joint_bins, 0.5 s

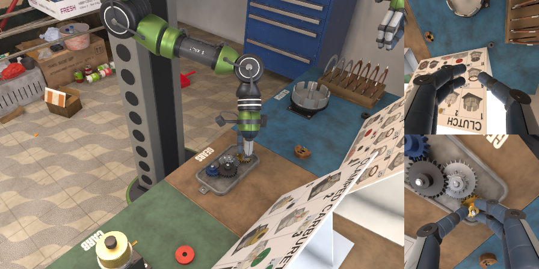R joints -11 -14 93 -39 -69 -99, 383 -227 36, -1 2 -100, -51 86 2, 7, tips 0 -13 145, 12 12 146, -12 12 146. L joints -7 24 86 -21 -94 -112, 635 156 263, 1 -29 -96, 45 86 -26, 18, tips 0 18 145, 12 -17 146, -12 -17 146. Torso joints 815. Base. Camera 597 -831 656, -38 65 -66, 87 50 -1

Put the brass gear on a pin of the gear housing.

128 128 128 128 128 128 31 128 124 127 128 131 128 128 132 128 128 128 128 128 128 128 36 128 128 128 128 128 128 128 128 128 128 128 128 128
